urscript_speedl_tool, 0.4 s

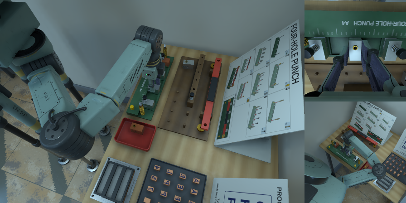R -36 636 470, 0 100 0, 31 0 95, 25. Base. Camera 687, -6 85 52, 100 7 0

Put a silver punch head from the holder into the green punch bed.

speedl(in_tool([0.000, 0.000, 0.002, 0.00, 0.00, 0.00]), a=5)
rq_move(169)
set_base([0.000, 0.000, 0.000])
